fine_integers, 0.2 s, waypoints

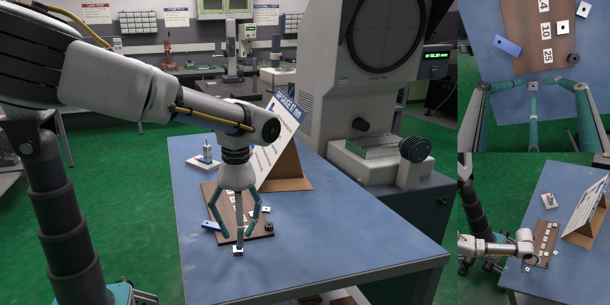R 524 -318 42, 0 0 -100, 82 -57 0, 44, tips 0 -28 200, 25 14 200, -24 14 199. Base. Camera 422 -883 498, 14 91 -38, 99 -17 -3
52359,-31828,4216,27783,14626,-16,4359,0,-2813,19993,2475,1390,19975,-2440,1389,19933,0,0,0

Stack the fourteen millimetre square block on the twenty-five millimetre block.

52167,-32143,2880,27919,14392,-21,4365,0,-2804,19995,2429,1367,19967,-2444,1400,19927,2,7,2
